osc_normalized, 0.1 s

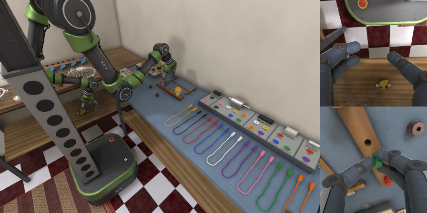R 575 -173 876, -7 3 -100, -94 33 8, 1, tips 0 -7 145, 12 11 146, -12 12 146. L 104 218 620, 0 0 -100, -99 12 0, 40, tips 0 29 145, 12 -28 147, -12 -28 146. Base. Camera -31 -824 1413, 48 59 -65, 77 -64 0

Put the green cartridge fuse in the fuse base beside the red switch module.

[-0.053, 0.152, 0.014, -0.001, -0.003, 0.017, 1.00, 0.000, 0.000, 0.000, 0.000, 0.000, 0.000, 0.000, 0.000, 0.000, 0.000, 0.000, 0.000, 0.000, 0.000, 0.000, 0.36, 0.000, 0.000, 0.000, 0.000, 0.000, 0.000, 0.000, 0.000, 0.000, 0.000, 0.000, 0.000]
